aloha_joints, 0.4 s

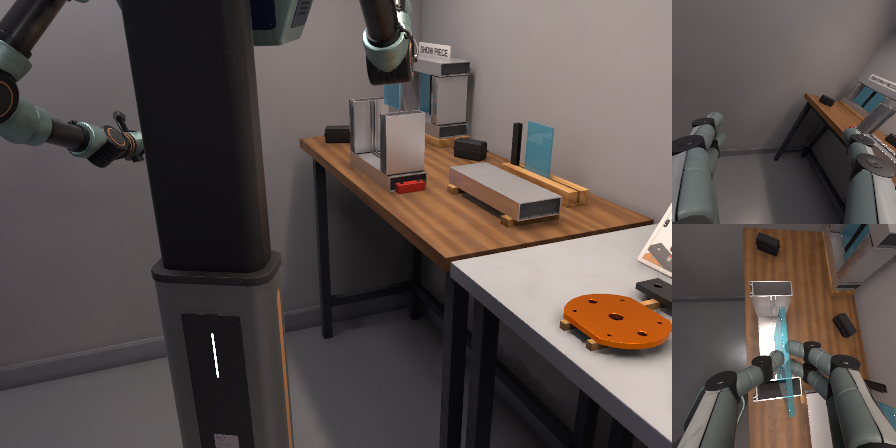R joints 39 6 95 11 -105 66, 655 -252 1247, 47 8 -88, 42 -90 14, 0, tips 0 -8 142, 12 9 145, -12 8 145. L joints -47 25 114 58 17 74, 379 332 1057, 98 0 -20, 8 -94 34, 126, tips 0 75 145, 12 -74 147, -12 -74 147. Torso joints 936. Base. Camera -964 -357 1386, 92 16 -37, 15 -99 -4
[-0.822, 0.433, 1.981, 1.011, 0.297, 1.300, 1.00, 0.000, 0.075, 0.145, 0.012, -0.074, 0.147, -0.012, -0.074, 0.147, 0.678, 0.106, 1.661, 0.196, -1.839, 1.154, 0.00, 0.000, -0.008, 0.142, 0.012, 0.009, 0.145, -0.012, 0.008, 0.145, 0.936, 0.000, 0.000, 0.000]

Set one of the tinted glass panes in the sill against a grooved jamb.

[-0.822, 0.433, 1.981, 1.010, 0.297, 1.302, 1.00, 0.000, 0.075, 0.145, 0.012, -0.074, 0.147, -0.012, -0.074, 0.147, 0.661, 0.102, 1.662, 0.185, -1.821, 1.154, 0.00, 0.000, 0.017, 0.126, 0.012, -0.012, 0.134, -0.012, -0.012, 0.134, 0.936, 0.000, 0.000, 0.000]
